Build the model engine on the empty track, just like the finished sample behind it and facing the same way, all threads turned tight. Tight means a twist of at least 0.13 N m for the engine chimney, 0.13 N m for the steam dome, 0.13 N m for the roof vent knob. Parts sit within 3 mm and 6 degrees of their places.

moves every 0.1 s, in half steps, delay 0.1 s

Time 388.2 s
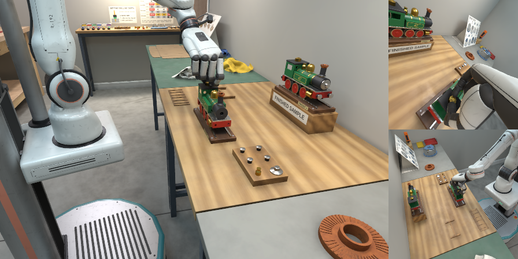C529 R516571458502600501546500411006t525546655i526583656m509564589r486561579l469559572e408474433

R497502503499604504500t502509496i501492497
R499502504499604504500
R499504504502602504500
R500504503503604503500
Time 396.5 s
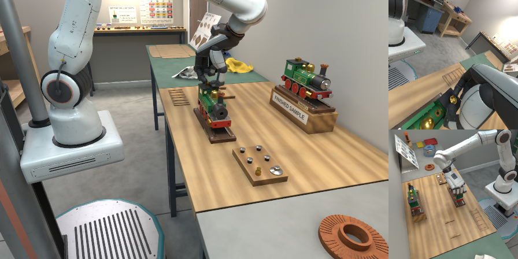C529 R517571460500600499439501579009t524543655i525585656m509562605r486557593l470555585e442481433

R498500499500512500500t501511496i502489495r500500496
R500498497500532500500m500500495r500500496l501501496
R500498497500552500500t501510497i501489496m500500495r500500496l501501496
R500498497501570498500r500501496
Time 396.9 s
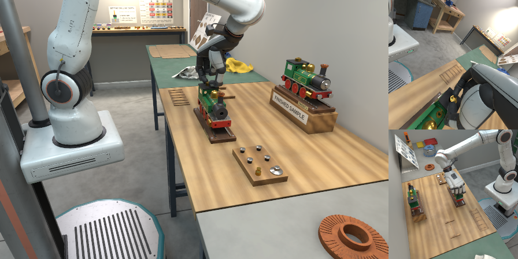C529 R517572460499600499453501588005t524546653i526584656m509561599r486557588l470557580e440480432

R498498496501580498500t502510496m500500496r500501496l500501497
R499498494501584498500m500500496r499501496l500501497
R499498494500580497500
R498498496501576496500i502489495m500501496r499501497l500501497
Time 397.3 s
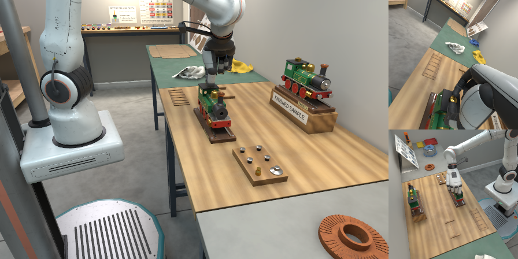C529 R518571459498600499510501599004t524547654i525584656m509561593r486558583l470558575e425476431

R497498495501572496500
R497498495500568497500
R498498496498562496500m500502498r500502499l500501499
R497498497498556496500
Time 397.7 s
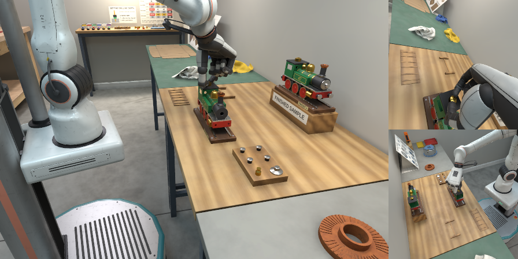C529 R517571459498600500564501577005t525547654i525584656m509563590r486559581l469559573e404474432

R497498497500550497500
R497498497500544497500r500502499
R497498497500540497500
R497498497498538499500
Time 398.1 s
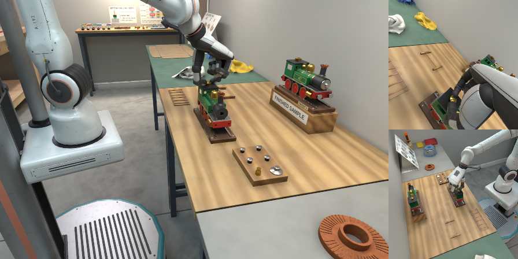C529 R517571458499600501586500550006t525547654i525584656m509564589r486561580l469560572e394474431

R497500497498534499500
R498498499498532499500
R498498499498530499500
R498500499498528499500
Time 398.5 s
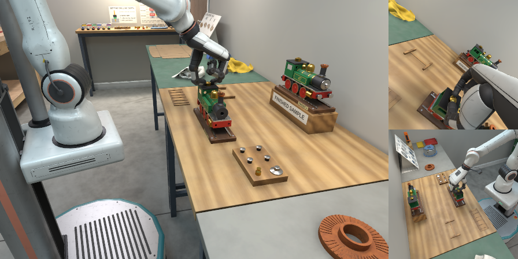C529 R517571458499600500595501530006t525547654i525583656m509564589r486561579l469560572e391475430

R498500499500530500500
R498500499500530500500
R498500499500530500500
R498500499498534499500
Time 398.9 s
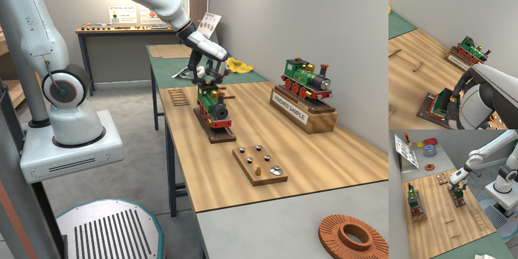C529 R517571458500600501600500505006t525547654i525583656m509564589r486561579l469560572e389475428

R498500499498538499500
R497500500500540500500
R497500500500548500500
R498500499499558502500
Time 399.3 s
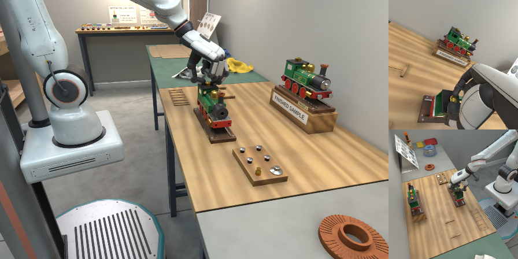C529 R516571458500600501598500478006t524547654i525584656m509564589r486561579l469560572e390475426

R498500499499568502500
R497500500499580502500
R496500502499588502500
R497502503499592502500
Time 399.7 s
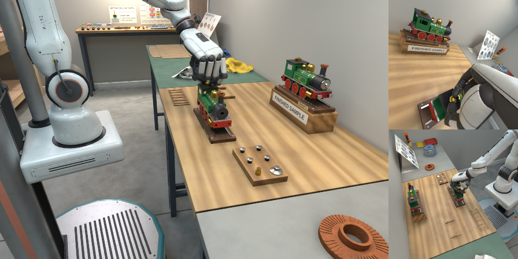C529 R516571458502600501565500424005t524546654i526583656m509564589r486561579l469560572e405474431

R497502503497586503500
R497502503499576504500
R500504503500554503500
R499504502500524503500
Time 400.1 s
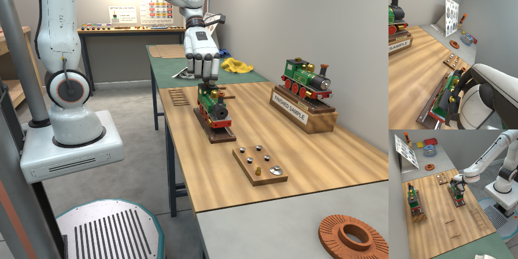C529 R516571458502600500519500402005t523546654i526582656m509564589r486561579l469560572e417475438

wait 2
Rt503508497i502493496
Rt501503499i501497499
Rt500499500i500501500
Rt500498500
Rt500498500i499502500
